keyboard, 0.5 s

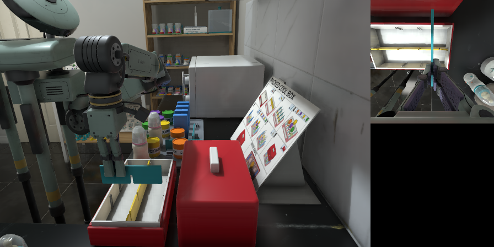R -164 290 502, -1 100 1, -6 1 -100, 3. Base. Camera 451, -1 35 94, 100 3 0

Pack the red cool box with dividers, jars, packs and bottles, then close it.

> a8 f45 s20 x3
